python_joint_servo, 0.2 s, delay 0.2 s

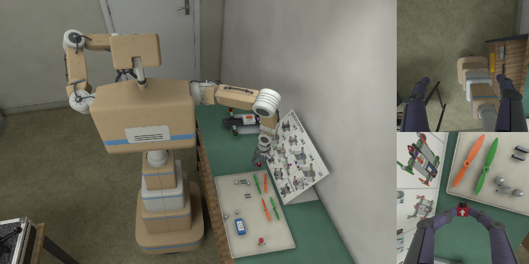R joints 60 137 -135 114 -21 -1 -51, -115 -555 74, 0 0 -100, -29 96 0, 17, tips 0 -18 146, 0 16 146. L joints 124 12 -118 100 -65 29 -94, 383 144 280, 0 0 -100, 0 -100 0, 126, tips 0 75 146, 0 -74 147. Torso joints 620. Base. Camera -918 -163 1293, 66 -5 -75, -9 -100 -1
right.servo_j([1.049, 2.389, -2.364, 1.990, -0.373, -0.014, -0.885])
right.gripper.move(0.017)
right.move_thumb(0.000, -0.018, 0.146)
right.move_index(0.000, 0.016, 0.146)
left.servo_j([2.169, 0.214, -2.053, 1.740, -1.135, 0.515, -1.644])
left.gripper.move(0.126)
left.move_thumb(0.000, 0.075, 0.146)
left.move_index(0.000, -0.074, 0.147)
torso.move(0.620)
base.move(0.000, 0.000, 0.000)

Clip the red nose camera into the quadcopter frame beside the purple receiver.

right.servo_j([1.012, 2.320, -2.274, 2.055, -0.404, -0.072, -0.854])
right.gripper.move(0.002)
right.move_thumb(0.000, -0.007, 0.142)
right.move_index(0.000, 0.000, 0.140)
